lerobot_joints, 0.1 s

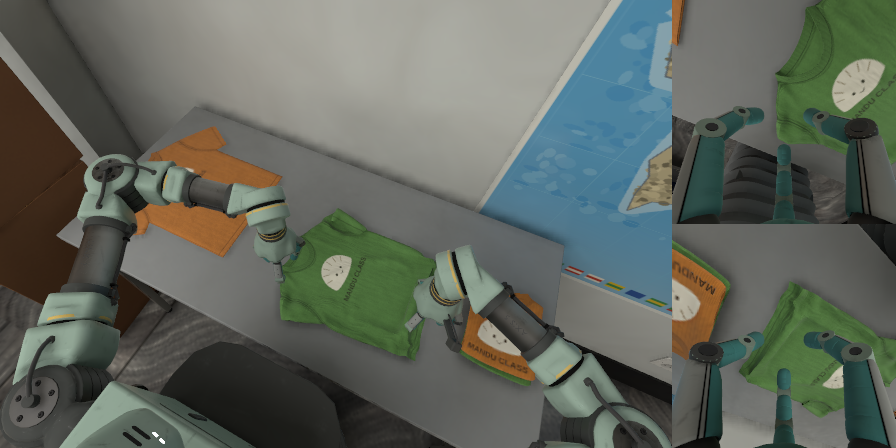R joints 98 46 -95 111 -120 107 117, 470 -222 140, 2 1 -100, -6 100 0, 53, tips 0 -34 147, 29 17 147, -30 17 147. L joints 94 35 -93 114 -120 105 16, 444 132 120, 0 -2 -100, 88 -48 1, 52, tips 0 34 146, 30 -17 147, -30 -17 147. Torso joints 259. Base. Camera 160 -128 888, 49 21 -85, 43 -90 3
{"right_j1.pos": 98.0, "right_j2.pos": 46.3, "right_j3.pos": -94.7, "right_j4.pos": 110.7, "right_j5.pos": -119.7, "right_j6.pos": 107.0, "right_j7.pos": 116.5, "right_grip.pos": 37, "right_thumb_x.pos": 0.0, "right_thumb_y.pos": -34.2, "right_thumb_z.pos": 146.5, "right_index_x.pos": 29.3, "right_index_y.pos": 17.3, "right_index_z.pos": 146.8, "right_middle_x.pos": -29.9, "right_middle_y.pos": 17.3, "right_middle_z.pos": 146.5, "left_j1.pos": 94.2, "left_j2.pos": 35.4, "left_j3.pos": -93.0, "left_j4.pos": 113.8, "left_j5.pos": -120.1, "left_j6.pos": 105.2, "left_j7.pos": 16.4, "left_grip.pos": 37, "left_thumb_x.pos": 0.0, "left_thumb_y.pos": 33.8, "left_thumb_z.pos": 146.4, "left_index_x.pos": 29.7, "left_index_y.pos": -17.2, "left_index_z.pos": 146.7, "left_middle_x.pos": -29.8, "left_middle_y.pos": -17.0, "left_middle_z.pos": 146.6, "t1.pos": 259.0, "forward.pos": 0.0, "left.pos": 0.0, "turn_left.pos": 0.0}

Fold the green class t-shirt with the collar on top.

{"right_j1.pos": 97.9, "right_j2.pos": 46.8, "right_j3.pos": -94.1, "right_j4.pos": 113.0, "right_j5.pos": -119.7, "right_j6.pos": 108.8, "right_j7.pos": 121.6, "right_grip.pos": 37, "right_thumb_x.pos": 0.0, "right_thumb_y.pos": -34.7, "right_thumb_z.pos": 146.4, "right_index_x.pos": 29.9, "right_index_y.pos": 17.6, "right_index_z.pos": 146.4, "right_middle_x.pos": -29.9, "right_middle_y.pos": 17.4, "right_middle_z.pos": 146.6, "left_j1.pos": 95.2, "left_j2.pos": 38.5, "left_j3.pos": -94.4, "left_j4.pos": 114.6, "left_j5.pos": -120.2, "left_j6.pos": 105.3, "left_j7.pos": 12.5, "left_grip.pos": 37, "left_thumb_x.pos": 0.0, "left_thumb_y.pos": 34.6, "left_thumb_z.pos": 146.7, "left_index_x.pos": 29.6, "left_index_y.pos": -17.1, "left_index_z.pos": 146.8, "left_middle_x.pos": -29.8, "left_middle_y.pos": -16.9, "left_middle_z.pos": 146.7, "t1.pos": 259.0, "forward.pos": 0.0, "left.pos": 0.0, "turn_left.pos": 0.0}
